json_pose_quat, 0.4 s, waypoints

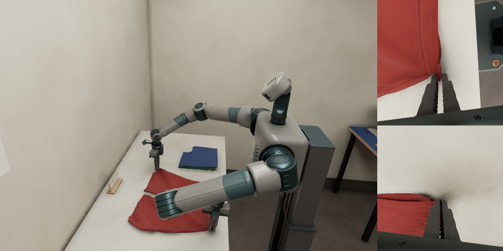R 696 -421 832, 0 0 -100, -22 -98 0, 3. L 302 65 823, 7 0 -100, -100 0 -7, 10. Base. Camera 347 1053 1869, 8 -90 -42, -99 -10 3
{"right": {"position": [0.696, -0.421, 0.832], "rotation": [0.000, 0.994, -0.109, 0.001], "gripper": 0.003}, "left": {"position": [0.302, 0.065, 0.823], "rotation": [0.027, -0.707, 0.707, -0.026], "gripper": 0.010}, "base": [0.000, 0.000, 0.000]}

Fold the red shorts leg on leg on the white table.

{"right": {"position": [0.699, -0.423, 0.828], "rotation": [0.002, 0.995, -0.095, 0.005]}, "left": {"position": [0.302, 0.065, 0.822], "rotation": [0.031, -0.706, 0.706, -0.030], "gripper": 0.006}}
